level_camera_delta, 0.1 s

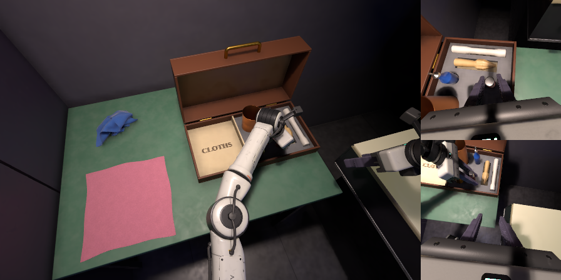R 430 563 277, -10 93 36, 96 0 27, 50. L 277 716 440, 43 87 25, 51 0 -86, 36. Base. Camera 1584, 0 85 53, 100 1 0

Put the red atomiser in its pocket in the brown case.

R499501500500501501500 L500499500500500500503
